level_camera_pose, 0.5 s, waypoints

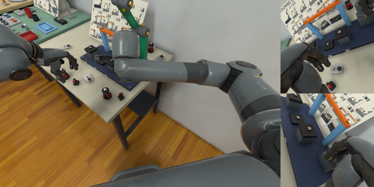R -57 406 419, 2 100 0, -2 0 100, 64, tips 17 6 124, 27 87 125, 6 87 125, -13 40 66. L -294 374 372, -1 100 -1, -26 -1 -97, 60, tips 17 -8 123, 27 -85 125, 6 -85 124, -13 -40 66. Base. Head -11 54. Camera 523, 0 81 58, 100 0 0
R486601355502600500498500600064t500500500i500500500m500500500r500500500 L426593343499600499474499403060t500500500i500500500m500500500r500500500 B500500500 E500500

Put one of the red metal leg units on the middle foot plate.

R517602353501600500476500597064r500501499 L454605342500600500455500411060
